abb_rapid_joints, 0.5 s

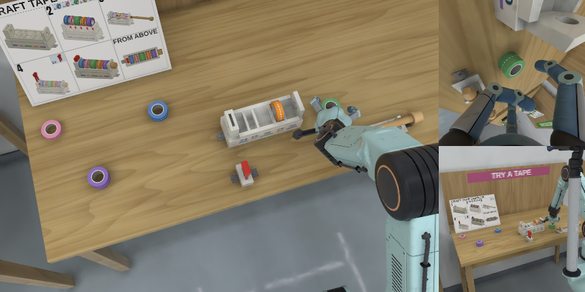R joints 5 34 116 -126 22 150, 558 -135 65, 54 -37 -76, 63 -42 65, 73, tips 0 29 103, 45 26 147, -45 26 147. Torso joints 292. Base. Camera 173 313 1189, 32 -11 -94, -29 -96 1
MoveAbsJ [5.5,34.0,115.7,-125.6,22.1,150.3], vmax, fine, tool0;
g_MoveTo 72.6;
Set_thumb [0.0,28.5,102.5];
Set_index [45.0,26.2,146.9];
Set_middle [-45.4,26.1,146.7];
Set_torso [291.6];
Set_base [0.0,0.0,0.0];

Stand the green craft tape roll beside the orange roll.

MoveAbsJ [6.4,40.6,111.3,-130.5,23.2,155.2], vmax, fine, tool0;
g_MoveTo 72.1;
Set_thumb [0.0,28.6,102.1];
Set_index [44.4,26.0,146.9];
Set_middle [-45.7,26.6,147.0];
